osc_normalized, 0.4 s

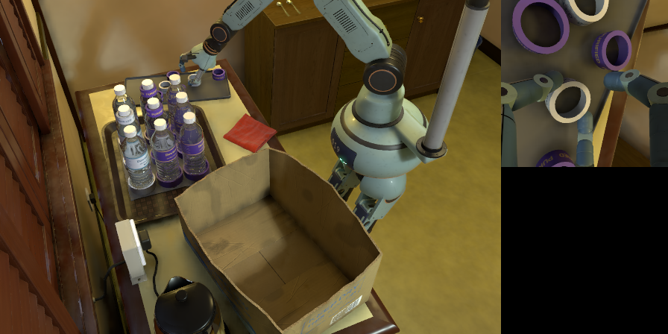R 474 -436 37, 40 -39 -83, -32 -91 27, 49, tips 0 -33 146, 27 15 146, -29 18 146. Base. Camera 847 907 1021, -28 -62 -73, -91 41 0

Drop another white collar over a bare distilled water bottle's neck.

[0.110, 0.091, 0.450, 0.020, 0.013, 0.066, 0.35, 0.000, 0.000, 0.000, 0.000, 0.000, 0.000, 0.000, 0.000, 0.000, 0.000, 0.000, 0.000]
